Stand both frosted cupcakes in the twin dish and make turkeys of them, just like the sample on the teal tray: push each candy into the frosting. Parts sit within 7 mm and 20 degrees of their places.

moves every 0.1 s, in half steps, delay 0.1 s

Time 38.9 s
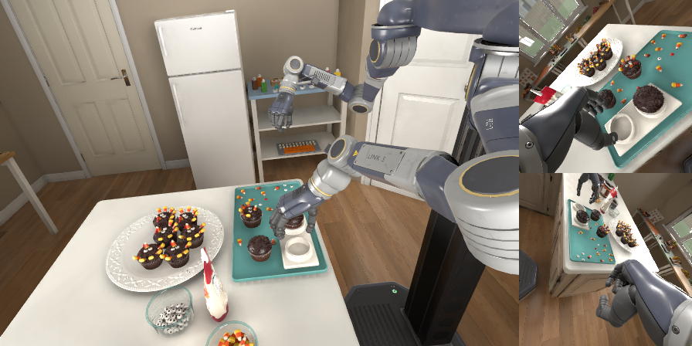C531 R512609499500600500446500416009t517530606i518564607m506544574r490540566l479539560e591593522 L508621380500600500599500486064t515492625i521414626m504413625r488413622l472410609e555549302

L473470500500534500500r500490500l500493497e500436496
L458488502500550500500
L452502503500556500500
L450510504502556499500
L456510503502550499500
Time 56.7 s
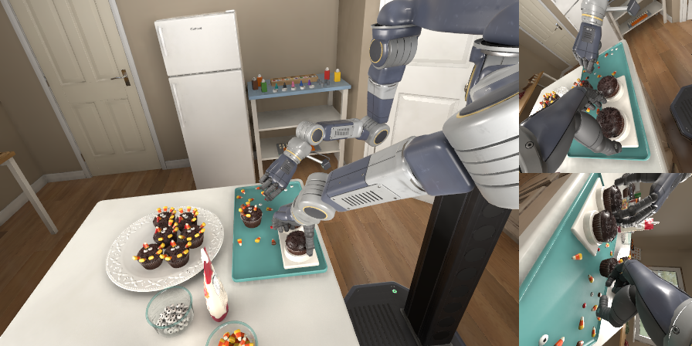C531 R490637430435574518474500404009t517530606i518564607m506544574r490540566l479539560e591612488 L510629379500600500539500408083t515502624i521404625m504404626r487404622l472404606e552531304

R498538483 L508444476500496500500l500499500
R501526497501500502500 L513442448500492500500l500499500
R502514504 L518452414500488500500
L522462391500484500500e618504450
L524470381500484500500e623510458
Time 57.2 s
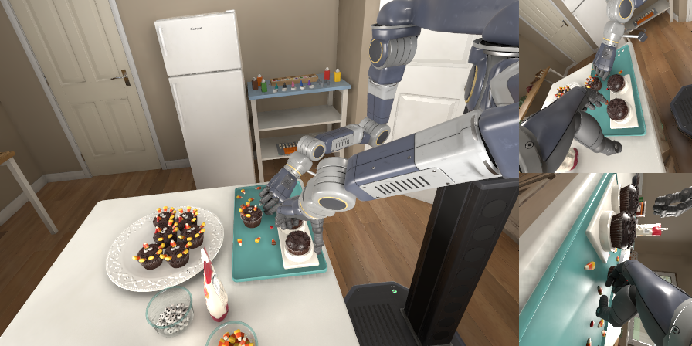C531 R489643427433572518475500403009t517530606i518564607m506544574r490540566l479539560e591613488 L514616362499600500547500412083t515502624i521404625m504404626r487404622l473405607e574525294

L524476381500484500500e612508473
L522478382499484498500e603504485
L521480394499484498500
L519482411500486500500e564496501
L514486432500490500500e538492503
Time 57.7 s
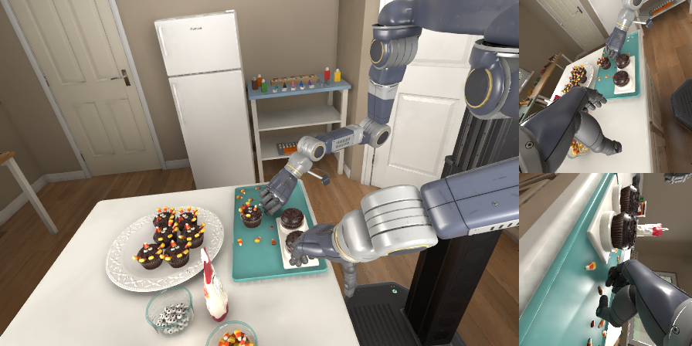C531 R489643427433572518475500403009t517530606i518564607m506544574r490540566l479539560e591613488 L520610332499600501560501420083t515502624i521404625m504404626r487404621l473405607e600526290

L510492454499494498500e523496501
L507496474499496498500
hold
hold
L502498504
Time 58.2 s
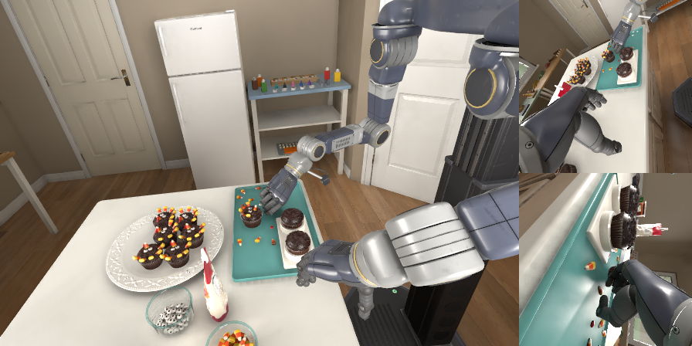C531 R489643427433572518475500403009t517530606i518564607m506544574r490540566l479539560e591612488 L521609324500600501562500422083t515502624i521404625m504404626r487404621l473405607e603526291

hold
R503498501
hold
L502498504
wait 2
L502498504
hold
Rt500503500i500497500
R503508501t500505500i500496500
